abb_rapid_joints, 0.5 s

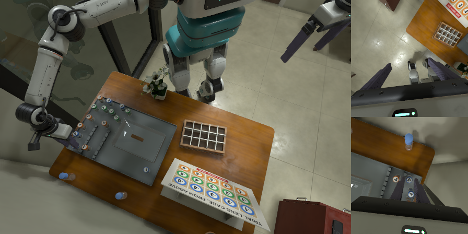R joints 62 88 -87 51 -74 63 -7, 318 -765 76, 12 -7 -99, -55 -84 0, 32. L joints 106 32 -74 97 -72 112 -109, 420 133 379, 0 0 -100, 0 -100 0, 128. Torso joints 366. Base. Camera 652 -419 852, -34 15 -93, 38 93 1
T_ROB_R: MoveAbsJ [62.5,87.9,-86.8,51.2,-73.7,62.5,-6.5], vmax, fine, tool0;
T_ROB_R: g_MoveTo 31.6;
T_ROB_L: MoveAbsJ [106.0,31.8,-74.0,97.3,-72.2,111.8,-109.0], vmax, fine, tool0;
T_ROB_L: g_MoveTo 128.0;
Set_torso [365.8];
Set_base [0.0,0.0,0.0];

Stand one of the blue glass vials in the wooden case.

T_ROB_R: MoveAbsJ [59.4,85.4,-88.3,48.4,-70.2,59.3,-8.3], vmax, fine, tool0;
Set_base [0.1,-0.1,0.0];
